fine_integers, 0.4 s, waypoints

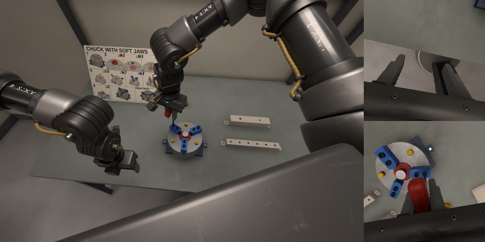R 477 -89 1019, -1 1 -100, 70 72 0, 17. L 332 121 973, 0 0 -100, -38 -92 0, 69. Base. Head -17 56. Camera 119 -21 1510, 54 -17 -82, -30 -96 0
47715,-8871,101903,-11775,-28980,-145,1736,33226,12100,97284,30794,-6133,46,6947,0,0,0,-3011,9700

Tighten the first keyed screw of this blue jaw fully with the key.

47334,-9411,103527,-12102,-28854,-195,0,33217,12074,97292,30798,-6133,48,6947,6,0,4,-3004,9699
